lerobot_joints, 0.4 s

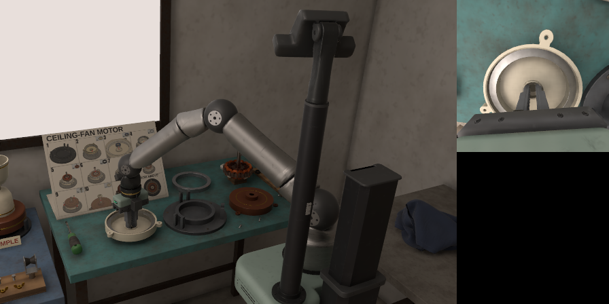R joints -31 53 13 81 -14 48 33, 514 388 829, 0 1 -100, 26 -97 -1, 12. Torso joints 518. Camera -845 797 1748, 79 -45 -41, -47 -88 6
{"j1.pos": -30.9, "j2.pos": 53.2, "j3.pos": 13.2, "j4.pos": 80.7, "j5.pos": -13.7, "j6.pos": 47.7, "j7.pos": 33.3, "grip.pos": 11, "t1.pos": 518.4}

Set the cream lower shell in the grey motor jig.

{"j1.pos": -30.8, "j2.pos": 52.4, "j3.pos": 13.2, "j4.pos": 81.6, "j5.pos": -13.7, "j6.pos": 47.5, "j7.pos": 33.3, "grip.pos": 27, "t1.pos": 518.4}
